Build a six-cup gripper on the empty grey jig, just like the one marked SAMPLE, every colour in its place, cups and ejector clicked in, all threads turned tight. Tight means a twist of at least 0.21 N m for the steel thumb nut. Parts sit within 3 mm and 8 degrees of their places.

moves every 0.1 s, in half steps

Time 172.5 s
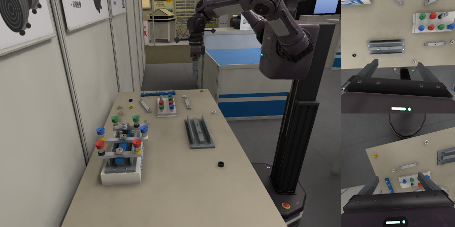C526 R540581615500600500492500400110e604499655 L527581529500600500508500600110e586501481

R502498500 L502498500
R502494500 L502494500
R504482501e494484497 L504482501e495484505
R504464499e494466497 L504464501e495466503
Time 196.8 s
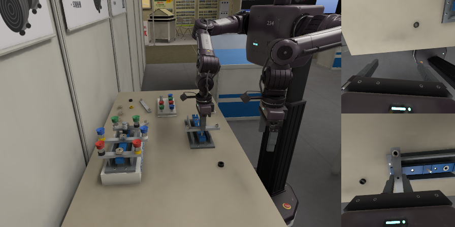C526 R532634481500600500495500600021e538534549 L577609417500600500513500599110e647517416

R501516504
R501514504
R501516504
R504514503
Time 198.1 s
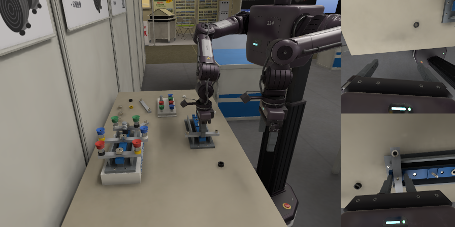C526 R532641481500600500495500600032e539539548 L577609417500600500513500599110e647517416

hold
R501494504
R501482508
R497468518
R491458545
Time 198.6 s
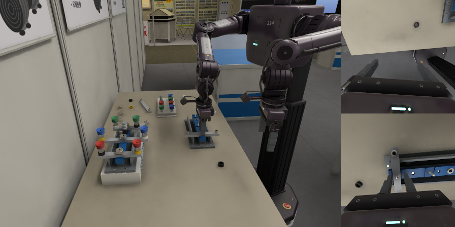C526 R532639482500600500495500600032e538536550 L577609417500600500513500599110e647517416

R482454576e458458566
R475458599
R472466615
R474472619
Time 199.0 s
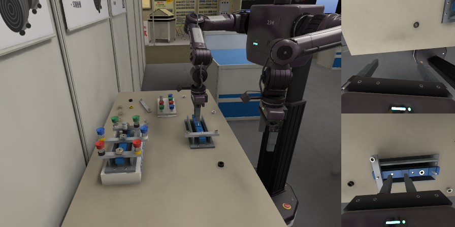C526 R527629503499600499495501600032e528528571 L577609417500600500513500599110e647516416

R474474619
R472474619
R472474619e498476603
R472474619e508474604
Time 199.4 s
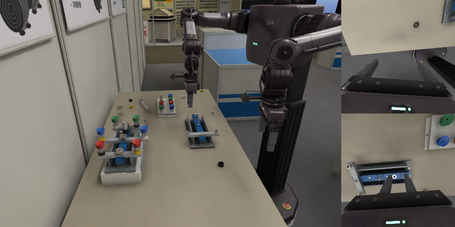C526 R521623529499600499495501600032e525522596 L577609417500600500513500599110e647516416

R471474621e517482602
R472474619502500498500e524486605
R472474619e533486602
R472476619
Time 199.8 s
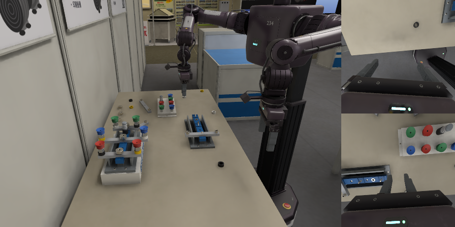C526 R514618555500600500495500600032e530518621 L577609417500600500513500599110e647517416

R472476619
R472474619
R472474619
R474476619
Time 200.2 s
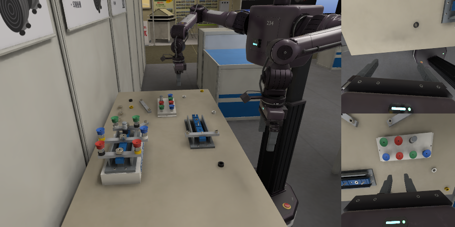C526 R507612581500600500495500600032e543520641 L577609417500600500513500599110e647517416

R472476615
R476480604
R479488586
R485498558
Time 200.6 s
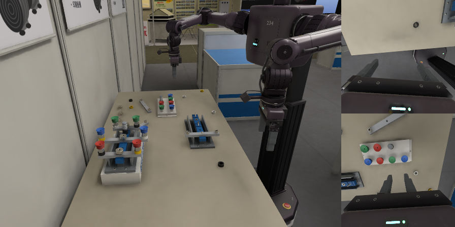C526 R502608603500600500495500600032e554525653 L577609417500600500513500599110e647517416

R493506535
R498506516
hold
R502498500
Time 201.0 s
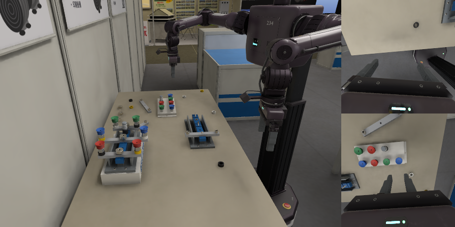C526 R500609608500600500495500600032e556526654 L577609417500600500513500599110e647517416

hold
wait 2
R502498498
hold
R502498498
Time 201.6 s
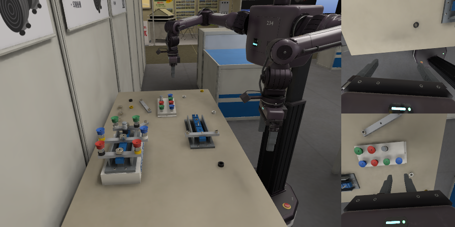C526 R501609608500600501495499600032e555526654 L577609417500600500513500599110e647517416

hold
hold
hold
B502497504
B508490517
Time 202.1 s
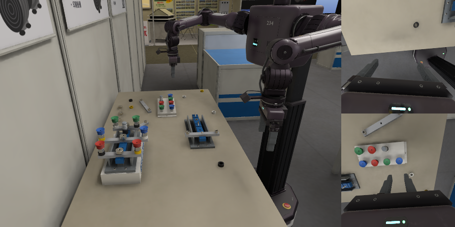C526 R500609607500600501494499600032e554526654 L577609417500600500513500599110e647517416

B517480534
B525471549
B531465559
B534463564
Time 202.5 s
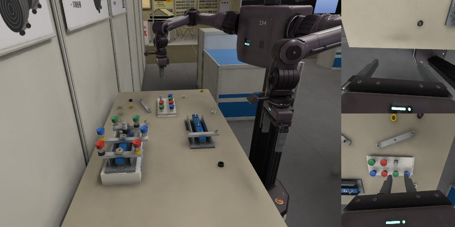C526 R479609594500600501481499598032e526526647 L582609416500600500499500600110e650516425

B533464563
B529468556
B523474545
B515483530
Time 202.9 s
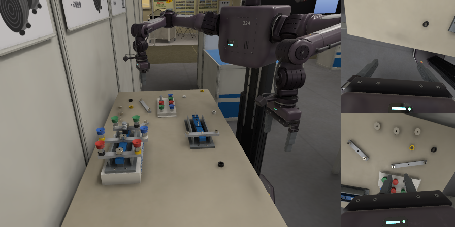C526 R455610574500600501464500593032e494526634 L586609416500600500482500598110e654517437

hold
hold
hold
hold
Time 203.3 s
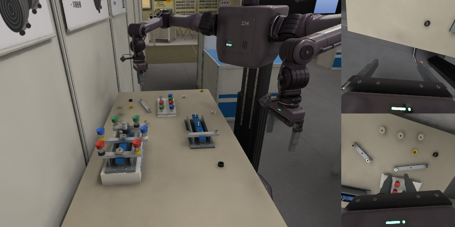C526 R454609571500600501462499593032e490526633 L589609416500600500480500598110e655517438

hold
hold
hold
hold
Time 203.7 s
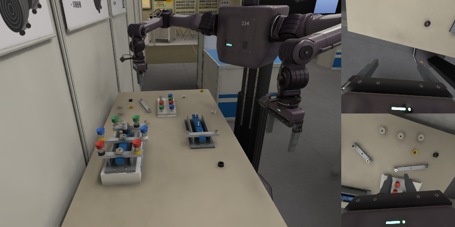C526 R453610571500600501462499593032e490526632 L588609416500600500480500598110e654517438

hold
hold
R502514512500502500503
R503530523500508500500
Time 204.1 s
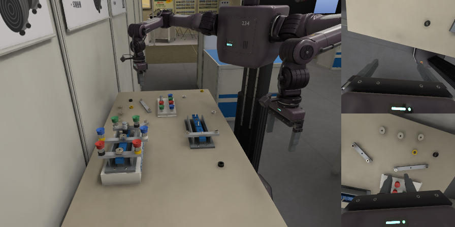C526 R454610572500600501463499593032e490526633 L588609416500600500480500598110e655517438

R504534527500528500500
R504530525500546500500
R504530525500556500500
R505530523500558502500
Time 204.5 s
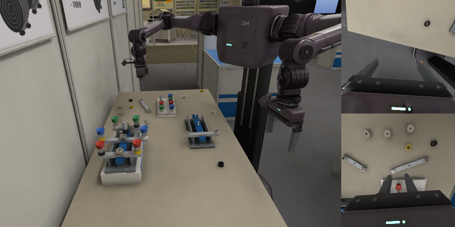C526 R454618577501600501493499600035e493529636 L588609416500600500480500598110e655517438

R505528523500558502500
R503528523500560500500
R505530523500560500500
R505530523500560502500
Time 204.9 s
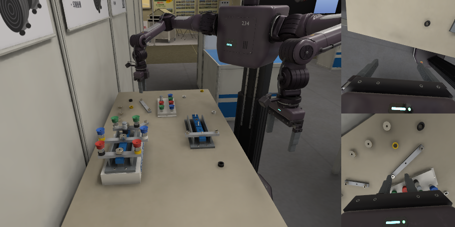C526 R454624581500600501532499595035e494531638 L588609416500600500480500598110e655517438

R505528523500560502500
R503528523500558500500
R503530521500558500500
R503530521500558500500
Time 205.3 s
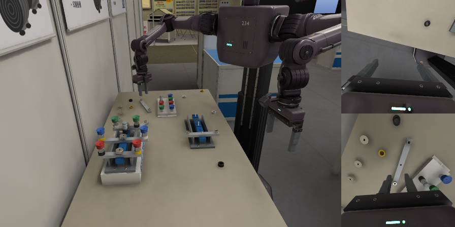C526 R455632587500600501575500567035e496532640 L588609416500600500480500598110e655517438

R503528519500552500500
R504526517500542502500
R504524515500526502500
R504524513500512500500
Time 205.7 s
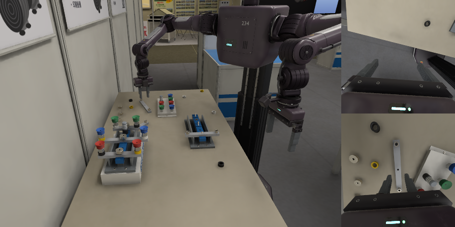C526 R455637590500600501591500541035e496533640 L588609416500600500480500598110e654517438

R503514507
hold
hold
R500514500
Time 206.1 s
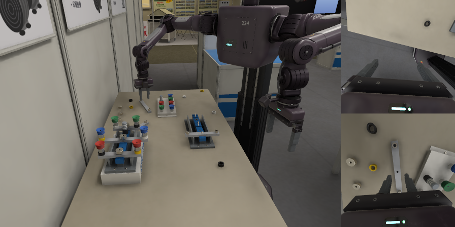C526 R455640591500600501592500538035e496533640 L588609416500600500480500598110e654517438

R500532502
R500542502498500502500
R500544500
R502536500
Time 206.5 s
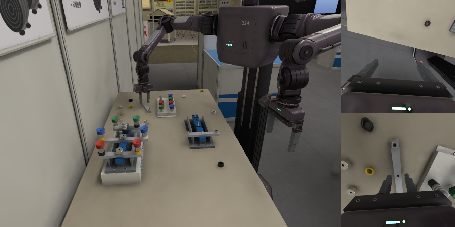C526 R455649591500600500592500538035e493533636 L588609416500600500480500598110e654517438

R502522500500500500500
R502508502
hold
hold
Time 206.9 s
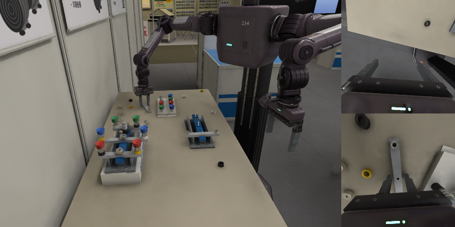C526 R455652591500600500592500538035e492534635 L588609416500600500480500598110e655517438

R502498500
R502498500500500500464
hold
hold
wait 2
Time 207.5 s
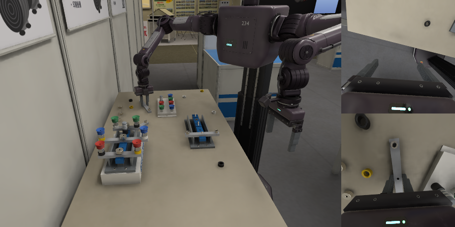C526 R455652591500600500592500538022e492534635 L588609416500600500480500598110e654517438

hold
R502496500
R502482500
R505462497
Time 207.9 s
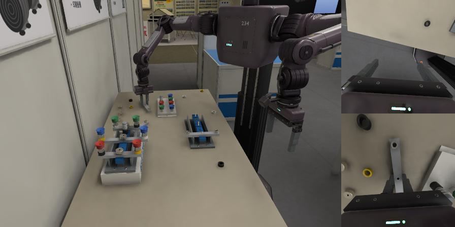C526 R455650591500600500592500538021e492534635 L588609416500600500480500598110e654517438

R516436486500498500500
R529420468500492500500
R553434443500480500500
R573456420500468500500
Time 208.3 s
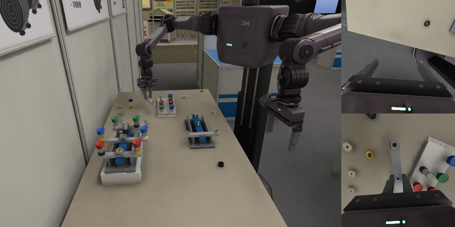C526 R463636582500600500588501548021e496533640 L588609416500600500480500598110e655517438

R583474409500460500500
R585484408500458500500
R587488408500456500500
R587488410500456498500
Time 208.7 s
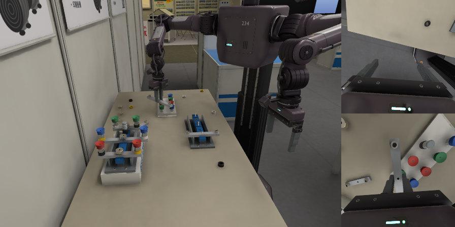C526 R482632561499600500567500574021e488532630 L588609416500600500480500598110e654517438

R587488410500458498500
R585488408498458500500e456494392
R585488408500456500500
R585486410500456500500
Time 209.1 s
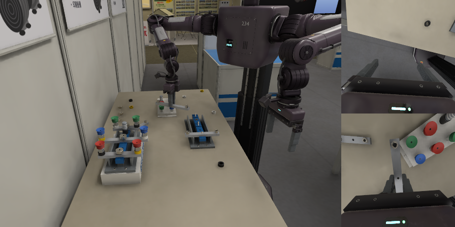C526 R500630540500600500539500592021e479531607 L588609416500600500480500598110e655517438

R585486410500458500500
R585488410498458500500e496496366
R585488410498458498500
R582488411500460498500
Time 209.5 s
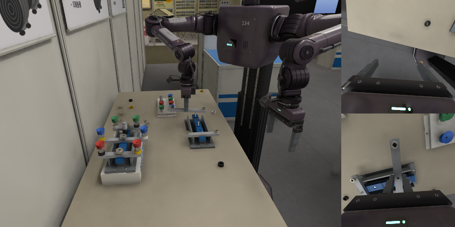C526 R519628520500600500508500600021e477531578 L588609416500600500480500598110e655517438

R573492422500468500500
R563496435498480500500e531494406
R543504456498490500500e529480432
R524510475e521488457
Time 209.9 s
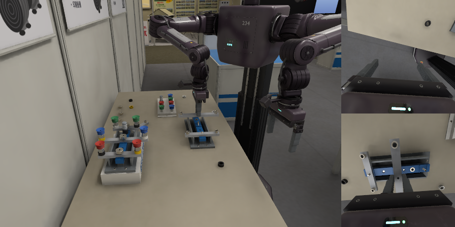C526 R531628507500600500494500600021e484529557 L588609415500600500480500598110e655516438

R509508491
hold
R499498504
hold
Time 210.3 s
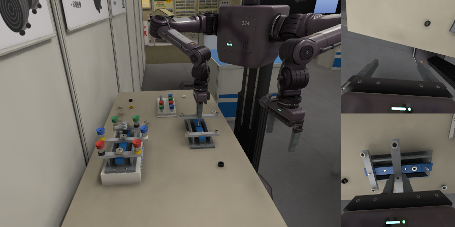C526 R531629506500600500495500600021e485529554 L588609416500600500480500598110e655516438

hold
hold
R499498504
hold
hold
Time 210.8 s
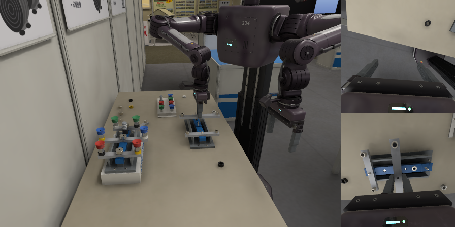C526 R531629506500600500495500600021e485529555 L588609416500600500480500598110e655516438

hold
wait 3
R495512503
R493526503
R496528501
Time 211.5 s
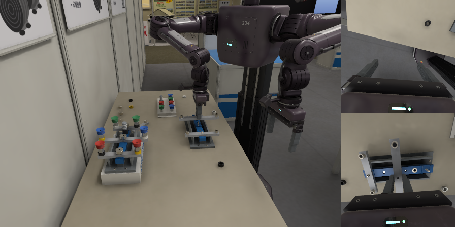C526 R531632506500600500495500600021e485531555 L588609416500600500480500598110e655516438

R498524502
R499520504
R502516502
R500514502
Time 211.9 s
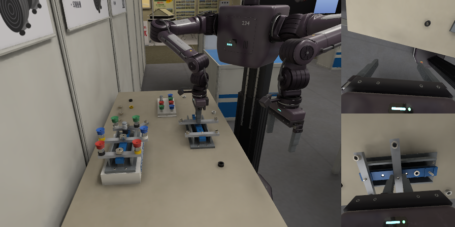C526 R530637506500600500495500600021e485534554 L588609416500600500480500598110e655516438

R500514502
R501514504
R501514504
hold
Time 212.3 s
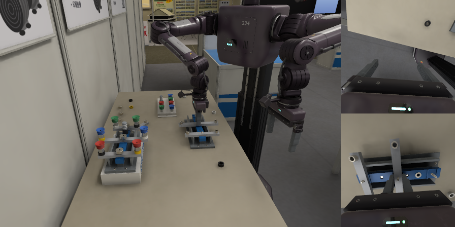C526 R530640506500600500495500600021e486536554 L588609416500600500480500598110e655516438

R500506502
hold
hold
R500498502
hold
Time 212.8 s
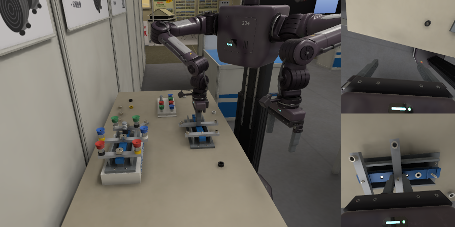C526 R530640506500600500495500600021e486536554 L588609416500600500480500598110e654516438

hold
hold
R500500502500500500513
hold
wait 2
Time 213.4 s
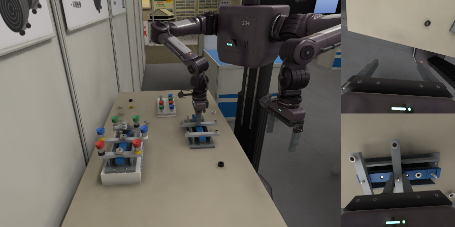C526 R530640506500600500495500600024e486536554 L588609416500600500480500598110e655516438

hold
R501498504
hold
R497490504
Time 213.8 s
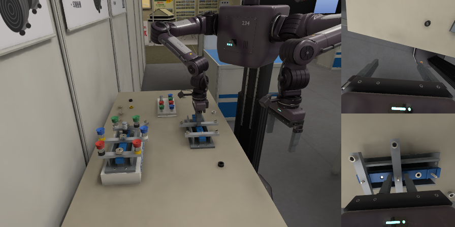C526 R530640506500600500495500600034e486536554 L588609416500600500480500598110e655516438

R491480505
R466468509500492500500
R435462516500480500500
R407472524500468500500
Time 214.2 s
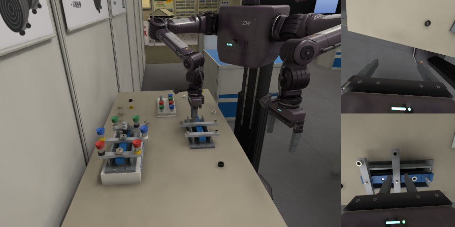C526 R523634507500600500487500599034e482531560 L588609415500600500480500598110e655516438

R388488530500460500500
R380498530500454500500e483470560
R376502528500452500500
R378504528500452500500
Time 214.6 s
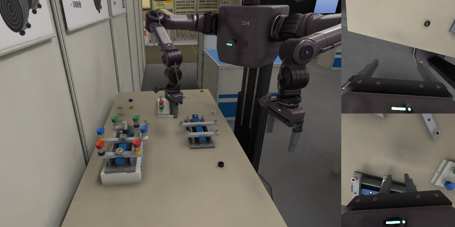C526 R497633513500600500456500590034e478524574 L588609416500600500480500598110e655516438

R380504528500452500500
R378502528498452500500e495502534
R380504528498452500500e496508524
R393512528500460502500e498520510
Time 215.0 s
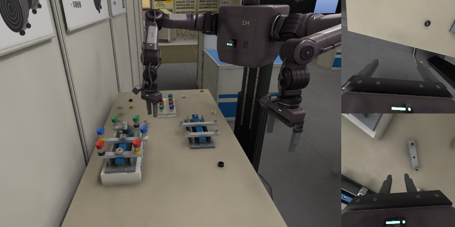C526 R473634518501600500430501571034e477524582 L588609416500600500480500598110e655516438

R410520523500472502500e500526498 Le492500497
R439526517500484500500e497524491
R468528509
R491520505
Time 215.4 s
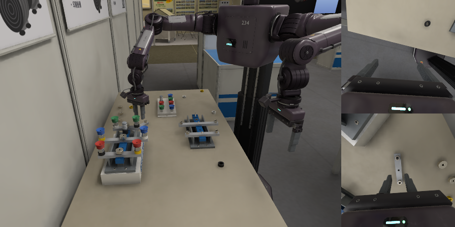C526 R455640523501600500418501557034e477529582 L588609416500600500480500598110e655517438

R498506502
hold
hold
R502514500
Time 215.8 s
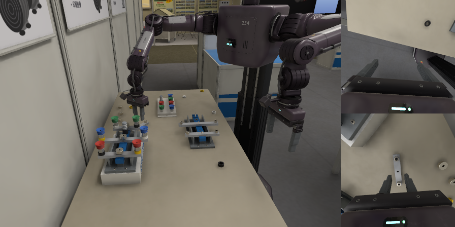C526 R455641523500600500418500557034e477529581 L588609416500600500480500598110e655517438

R502530500500498502500
R502542500
R502544500
R502534502
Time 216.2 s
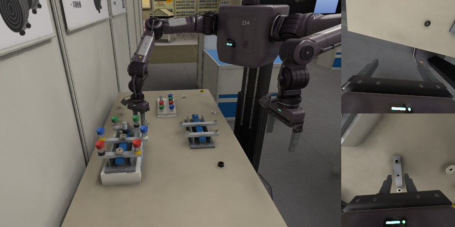C526 R455649522500600500417500556034e477534578 L588609416500600500480500598110e655517438

R502522502
R501510504
hold
hold
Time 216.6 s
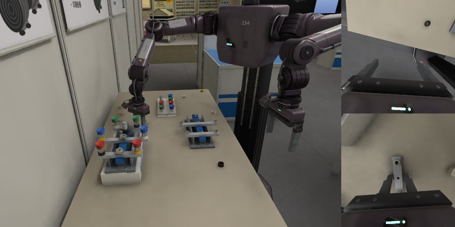C526 R455652522500600500417500556034e478536577 L588609416500600500480500598110e655517438

hold
R500498502500500500465
hold
hold
hold
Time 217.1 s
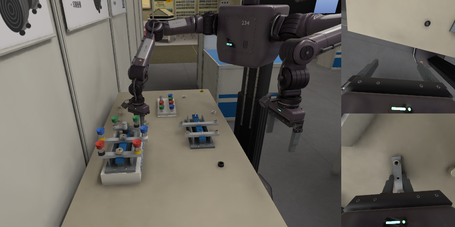C526 R455652522500600500417500556022e478536577 L588609416500600500480500598110e655517438

hold
hold
R506492503
R512478502
